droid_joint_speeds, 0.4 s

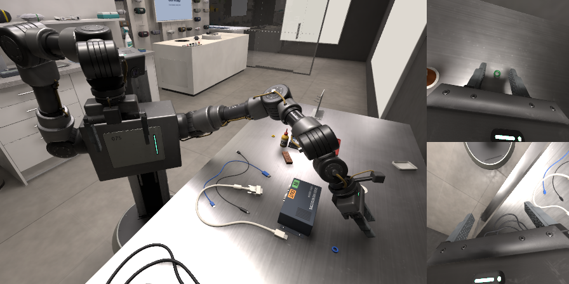R joints 168 -6 -127 84 -44 81 -171, 387 1 243, 0 0 -100, 0 100 0, 110. L joints -49 133 37 74 -56 -8 -28, 675 628 24, 54 45 -71, 64 -77 0, 50. Torso joints 462. Base. Camera 896 91 544, -80 25 -54, 30 96 0

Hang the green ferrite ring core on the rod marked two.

[0.00, 0.00, 0.00, 0.00, 0.00, 0.00, 0.00, 0.00, -0.02, -0.01, -0.01, 0.01, 0.02, -0.02, 0.01, 0.67, 0.000, 0.000, 0.000, 0.000]
